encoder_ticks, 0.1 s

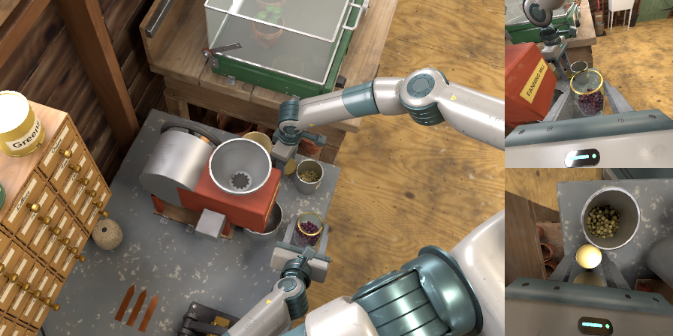R joints 68 -10 -120 42 -87 57 -158, 628 86 26, -1 -1 -100, -58 82 0, 60. L joints 6 60 -68 130 -31 -30 -112, 389 152 159, 64 -59 -50, -68 -74 0, 70. Torso joints 849. Camera 31 501 1386, 41 -21 -89, -43 -90 1
2818,1930,679,2530,1062,2695,255,60,2115,2735,1269,3529,1692,1707,771,70,849

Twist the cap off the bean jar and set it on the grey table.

2804,1923,679,2506,1062,2691,242,50,2105,2730,1275,3535,1685,1692,778,60,849
